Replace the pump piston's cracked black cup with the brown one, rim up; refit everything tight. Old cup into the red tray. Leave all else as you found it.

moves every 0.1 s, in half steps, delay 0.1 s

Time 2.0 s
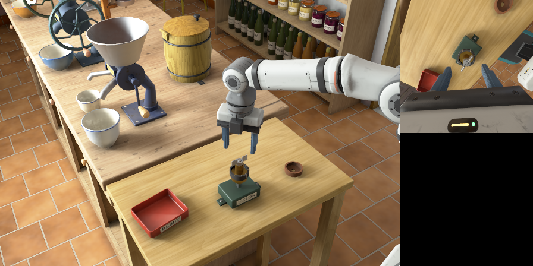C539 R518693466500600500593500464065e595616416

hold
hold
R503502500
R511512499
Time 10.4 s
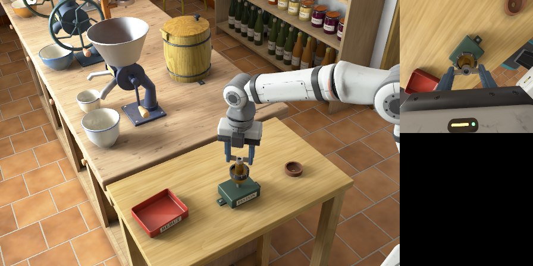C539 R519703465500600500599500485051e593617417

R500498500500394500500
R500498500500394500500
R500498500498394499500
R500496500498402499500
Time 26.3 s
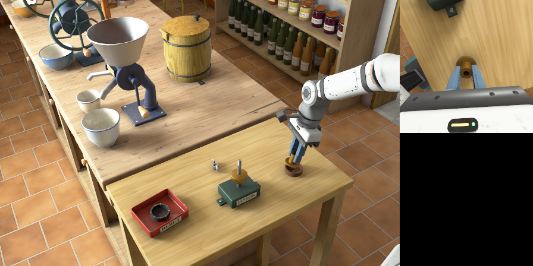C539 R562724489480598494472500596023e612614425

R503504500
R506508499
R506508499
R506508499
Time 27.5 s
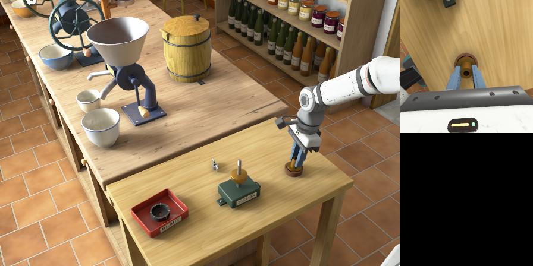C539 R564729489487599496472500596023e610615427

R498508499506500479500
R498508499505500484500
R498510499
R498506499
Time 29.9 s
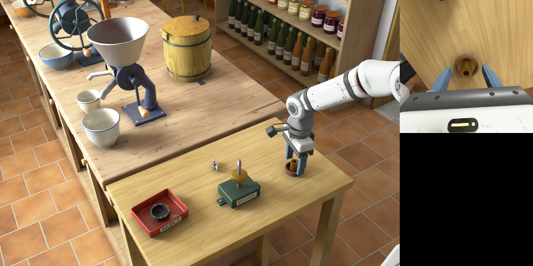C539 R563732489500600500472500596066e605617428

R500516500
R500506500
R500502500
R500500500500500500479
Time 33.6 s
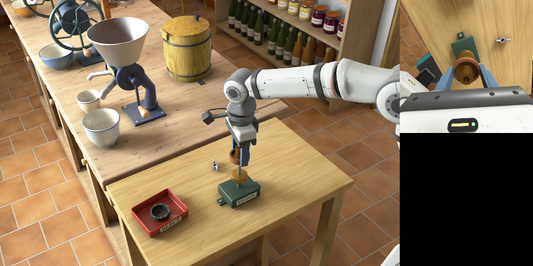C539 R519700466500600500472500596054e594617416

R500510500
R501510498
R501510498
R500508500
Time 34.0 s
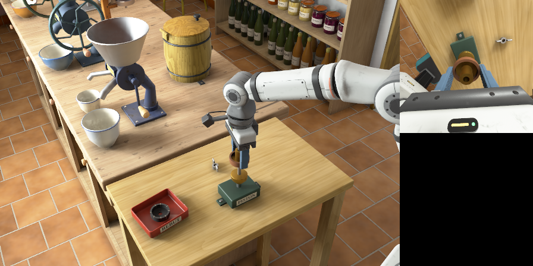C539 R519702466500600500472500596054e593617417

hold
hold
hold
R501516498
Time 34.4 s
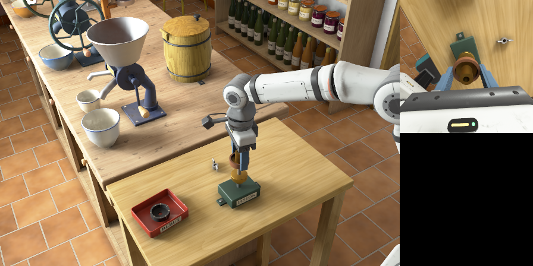C539 R519704466500600500472500596054e593617417

R501534498
R500548500
R500546500
R502536501
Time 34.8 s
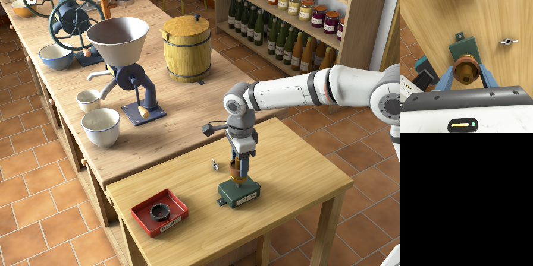C539 R519711466500600500472500596054e592618418

R501522498
R500508500
hold
hold
R500502500500500500512
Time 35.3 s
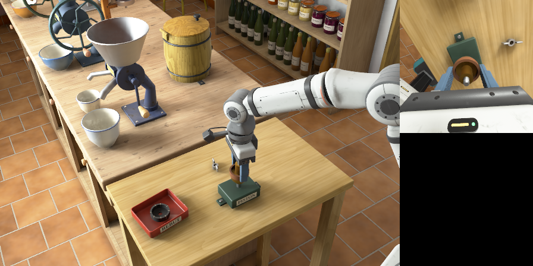C539 R519715466500600500472500596054e590619419

hold
hold
hold
hold
hold
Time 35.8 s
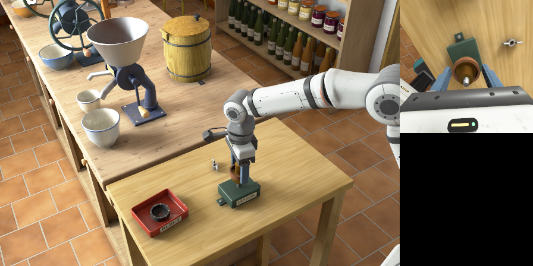C539 R519715466500600500472500596066e590619419

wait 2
R500476500
R500450500
R499422504
R494412511
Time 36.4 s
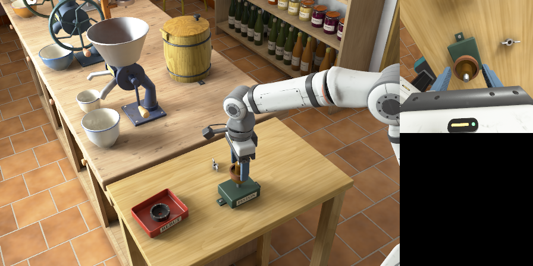C539 R519711466500600500472500596066e591618418

R481424533
R467450556
R456478580
R449496590
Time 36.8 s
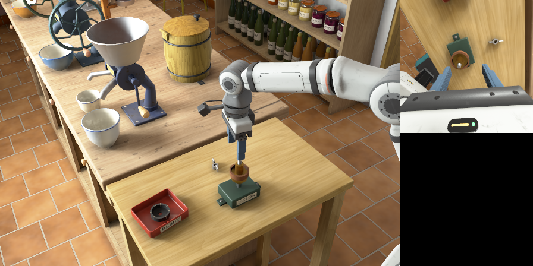C539 R516696472500600500472500596066e590619420

R451520589
R454544579
R465572562
R477590541
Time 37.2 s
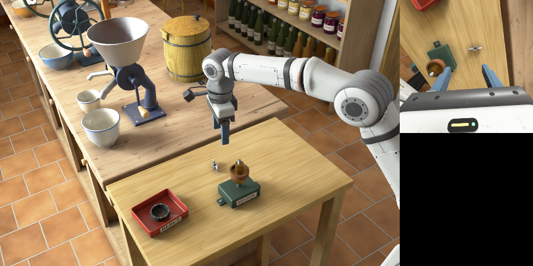C539 R506699489500600500472501596066e579631433

R488600521
R494598511
R499580504
R500556500
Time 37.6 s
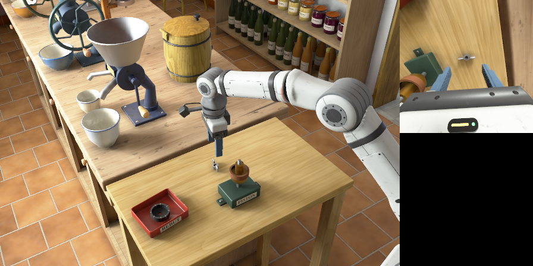C539 R502718495500600500472500596066e573638439

R501526498
hold
hold
hold
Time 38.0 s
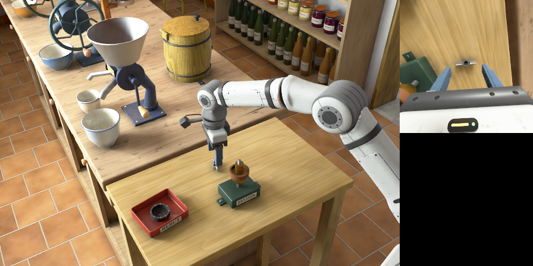C539 R502726495500600500472500596066e572640440

hold
R498526499
R498552499
R498558499
R498540499500498500500
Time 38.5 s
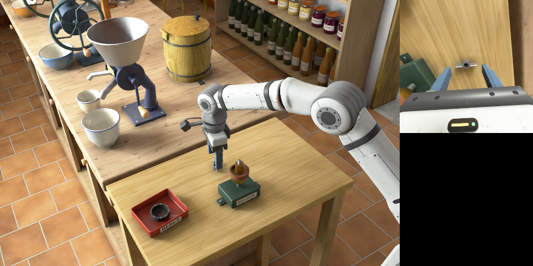C539 R502731495500600500472500596066e571642440

R501520498
hold
hold
R500498500500500500476
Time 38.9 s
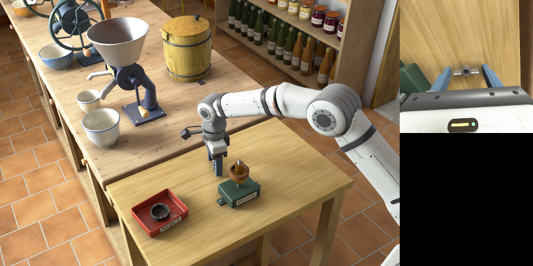C539 R502736495500600500472500596066e569643441

hold
hold
hold
hold
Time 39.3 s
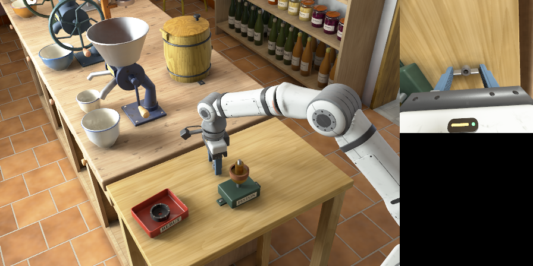C539 R502736495500600500472500596052e569643441

hold
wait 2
R501482498
R501460498
R501428498
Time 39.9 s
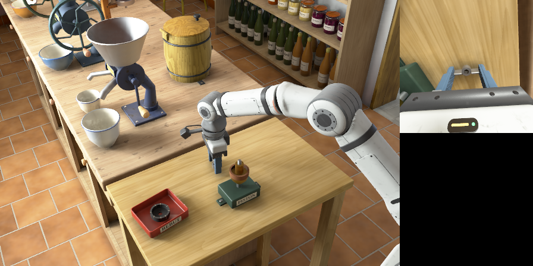C539 R502734495500600500472500596051e570643441

R503408497500496500500
R505394491500494500500
R510394482500492500500
R518398468500492500500
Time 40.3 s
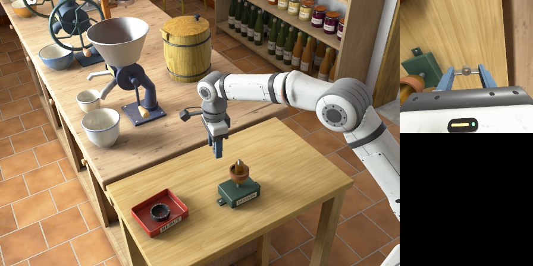C539 R502715494500600500469500595051e573638438

R527408455500492500500
R537430435500492500500
R546456419498492499500
R551482412498492499500
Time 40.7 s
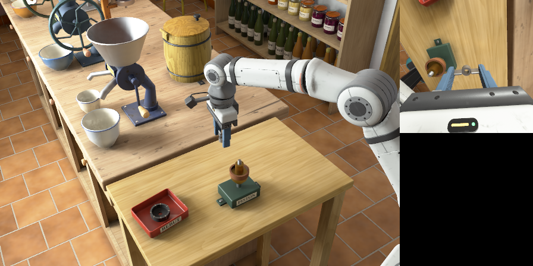C539 R508699483500600500463499593051e581628430

R551496415498492499500
R540504432500494500500
R528504450500496500500
R513502475
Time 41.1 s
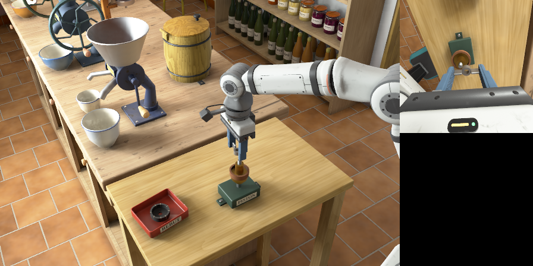C539 R518698468500600500459500591051e592618418

hold
R502500501
hold
hold
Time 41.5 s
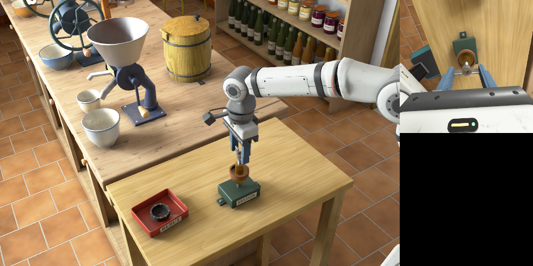C539 R519698466500600500458500591051e594616416

R498502499
R498506499
R498510499
R500510500
R500510500
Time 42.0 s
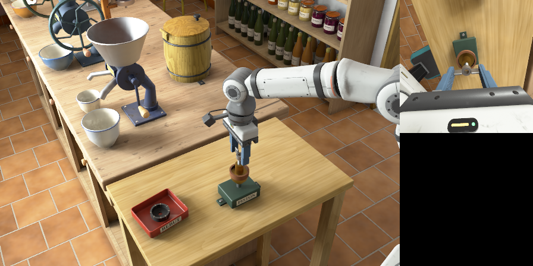C539 R519699465500600500459500591051e594617416

R500510500
R500510500
R500508500
R500508500
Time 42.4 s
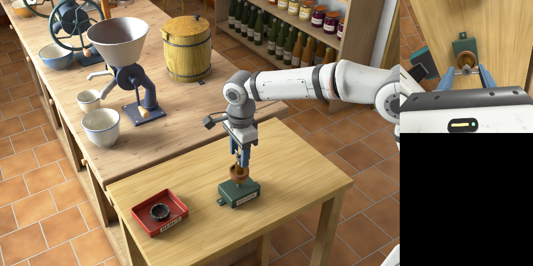C539 R519702465500600500459500591051e593617417

R500508500
R500506500
hold
hold
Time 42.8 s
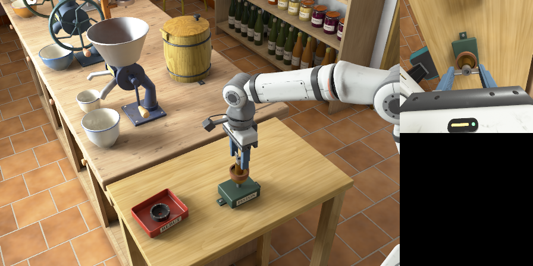C539 R519703465500600500459500591051e593617417

R500502500500530500500
R500502500500562500500
R500502500500590500500
R500502500500602500500
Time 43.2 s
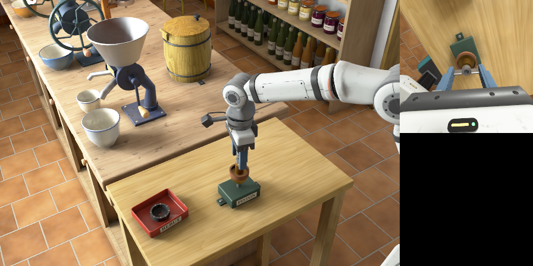C539 R519703465500600500485500599051e593617417

R500502500500610500500
R500502500502606501500
R500502500502588501500
R500502500500562500500
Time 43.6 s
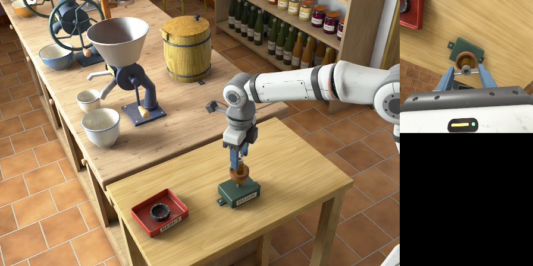C539 R519703466500600500555500584051e593617417

R500502500500534500500
hold
hold
hold
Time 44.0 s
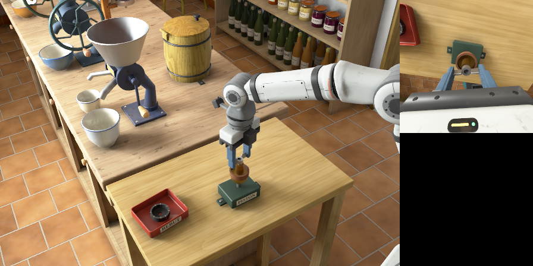C539 R519703466500600499571501570051e593617417

R500502500501500498513
hold
hold
hold
hold
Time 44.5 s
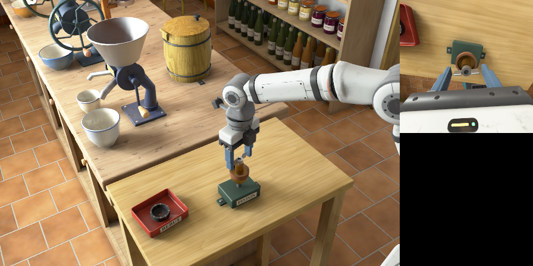C539 R519704466500600500571500570064e593617417

hold
R491498514500502500500
R486498530499504502500
R496500549500504500500
R517500555500504500500
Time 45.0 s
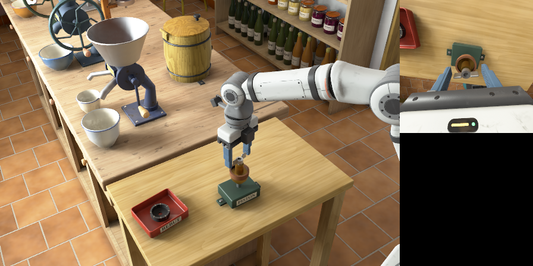C539 R517703468500600500572500569064e591618419

R536498548500506500500
R547498534
R555498509502504501500
R557500484502506501500
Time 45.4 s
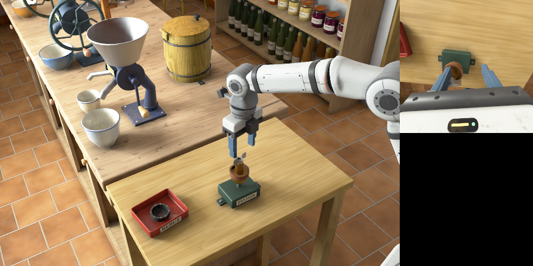C539 R523703478500600499574500567064e593619422

R546500460500506500500
R530500447498504499500
R507498444500504500500
R485498449501504498500
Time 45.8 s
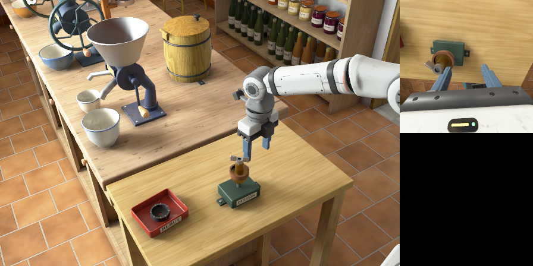C539 R532703472499600500577501564064e600614417

R461500468501506498500
R449502490498506499500
R448502517
R457500537499504502500
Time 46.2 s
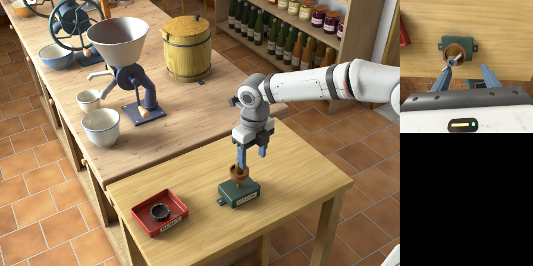C539 R526703465500600500579500561064e598615415

R475500552500506500500
R496500556500506500500
R522500546500506500500
R543500527
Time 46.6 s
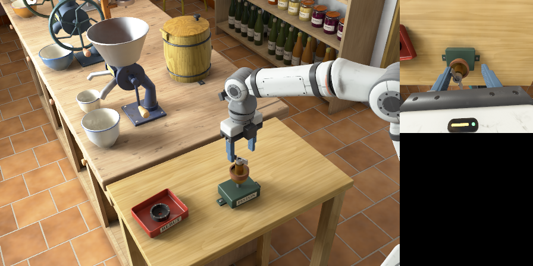C539 R521703474500600500581500558064e592619421

R554498503502506501500
R556498479
R544498456500506500500
R526500443
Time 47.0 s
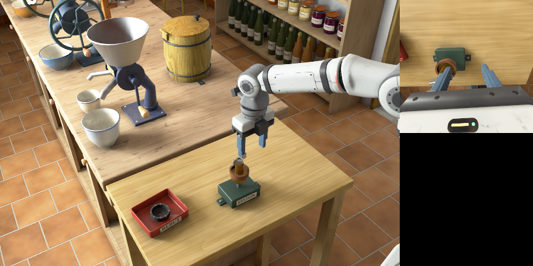C539 R530703476499600500583501555064e598616419

R498500442500504500500
R475500451500504500500
R457500473498506499500
R448500497498506499500
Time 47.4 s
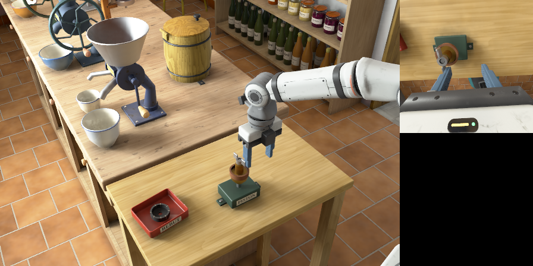C539 R531703465499600500585500552064e602613413

R450500524500504500500
R460500542500504500500
R484500554500504500500
R506502556500506500500
